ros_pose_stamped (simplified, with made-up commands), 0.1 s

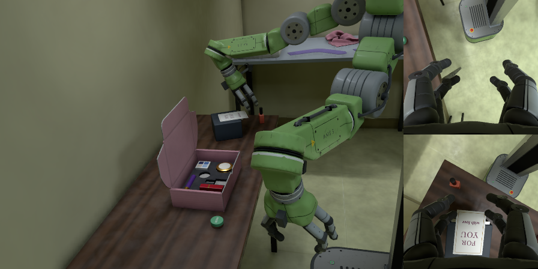R 483 -291 119, -40 -15 -90, -49 87 8, 57, tips 18 -36 147, 18 37 147, -18 36 147, -18 -37 147. L 242 472 143, -9 -34 -93, -97 26 -1, 95, tips 19 67 147, 18 -44 147, -18 -29 146, -18 49 146. Base. Camera 200 1069 673, 31 -84 -44, -95 -29 -12
right_pose: {position: {x: 0.4835, y: -0.2907, z: 0.1186}, orientation: {x: 0.256, y: -0.941, z: 0.020, w: 0.219}}
right_gripper: {position: 0.0573}
right_thumb: {thumb_x: 0.0184, thumb_y: -0.0363, thumb_z: 0.1466}
right_index: {index_x: 0.0184, index_y: 0.0370, index_z: 0.1468}
right_middle: {middle_x: -0.0184, middle_y: 0.0362, middle_z: 0.1467}
right_ring: {ring_x: -0.0184, ring_y: -0.0367, ring_z: 0.1467}
left_pose: {position: {x: 0.2423, y: 0.4720, z: 0.1432}, orientation: {x: 0.597, y: -0.782, z: 0.112, w: 0.142}}
left_gripper: {position: 0.0954}
left_thumb: {thumb_x: 0.0188, thumb_y: 0.0673, thumb_z: 0.1470}
left_index: {index_x: 0.0184, index_y: -0.0442, index_z: 0.1466}
left_middle: {middle_x: -0.0184, middle_y: -0.0293, middle_z: 0.1465}
left_ring: {ring_x: -0.0184, ring_y: 0.0486, ring_z: 0.1463}
base: {forward: 0.0000, left: 0.0000, turn_left: 0.000}

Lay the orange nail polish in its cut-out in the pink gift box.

right_pose: {position: {x: 0.4801, y: -0.3171, z: 0.1136}, orientation: {x: 0.185, y: -0.950, z: 0.035, w: 0.249}}
right_gripper: {position: 0.0574}
right_thumb: {thumb_x: 0.0184, thumb_y: -0.0366, thumb_z: 0.1467}
right_index: {index_x: 0.0184, index_y: 0.0369, index_z: 0.1469}
right_middle: {middle_x: -0.0184, middle_y: 0.0366, middle_z: 0.1467}
right_ring: {ring_x: -0.0184, ring_y: -0.0372, ring_z: 0.1467}
left_gripper: {position: 0.0956}
left_thumb: {thumb_x: 0.0188, thumb_y: 0.0670, thumb_z: 0.1470}
left_index: {index_x: 0.0184, index_y: -0.0438, index_z: 0.1465}
left_middle: {middle_x: -0.0184, middle_y: -0.0295, middle_z: 0.1465}
left_ring: {ring_x: -0.0184, ring_y: 0.0489, ring_z: 0.1463}
base: {forward: 0.0001, left: -0.0001, turn_left: 0.000}
